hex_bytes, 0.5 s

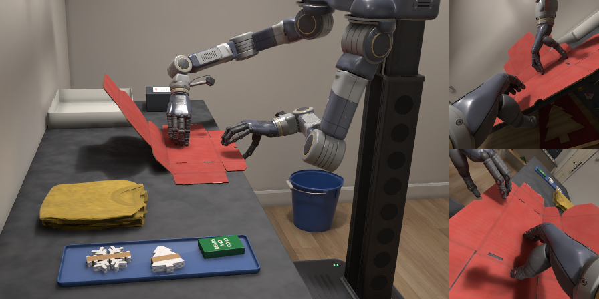R -114 558 1689, 0 100 -1, 8 -1 -100, 82, tips 15 -1 125, 21 96 127, 4 96 125, -12 97 121, -28 98 106. L 48 561 1606, -61 78 -14, 76 63 17, 70, tips 15 -5 124, 21 -89 126, 4 -91 125, -12 -89 121, -27 -91 109. Base. Camera 1355, 1 33 94, 100 -3 0

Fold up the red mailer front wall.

7FC80283A80080080023E8017C27FB7FF80C7F880480F8078008008007F97F680C8456E37F37A58038086A57FA7B480280385C8008018638007F983D80080183E801800800800
